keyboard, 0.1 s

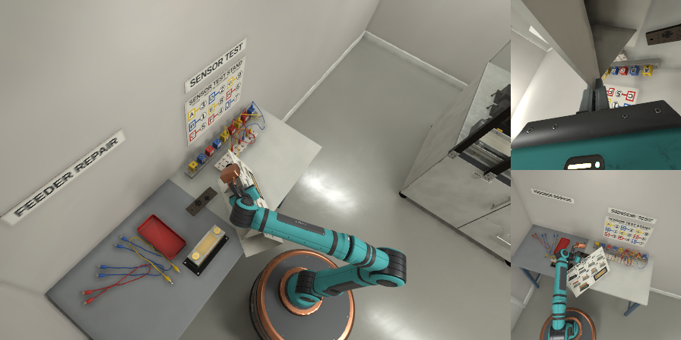R 116 1082 564, 7 63 78, -80 50 -32, 3. Camera 1339, 13 85 51, 99 -15 0

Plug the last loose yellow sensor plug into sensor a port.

> r5 s1 x3
